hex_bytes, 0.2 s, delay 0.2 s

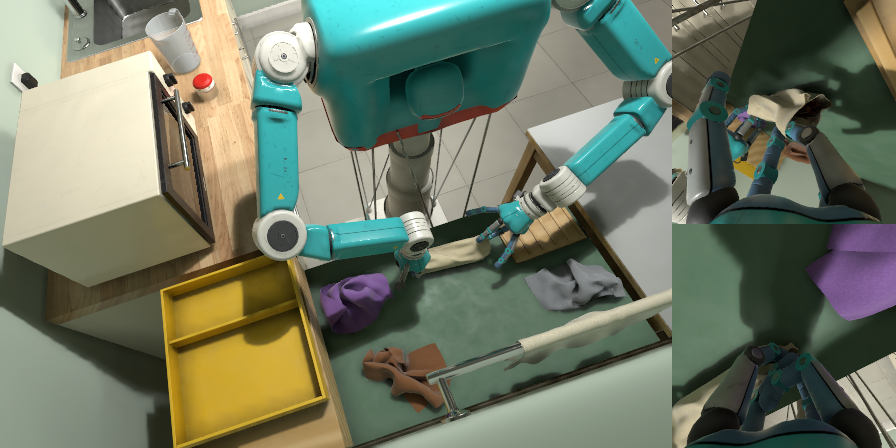R 62 997 382, 1 100 0, -36 0 93, 0, tips 0 -1 117, -17 0 78, 0 11 124, 11 0 101. L 241 946 433, -68 71 -19, 67 70 25, 0, tips 0 6 126, 75 0 122, 0 -6 128, -75 0 122. Base. Camera 1773, -12 88 46, 99 14 0

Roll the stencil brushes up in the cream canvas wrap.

800800800800800800FFF800800800800800800800800800800800800800800800800800800FEE800800800800800800800800800800800800800800800
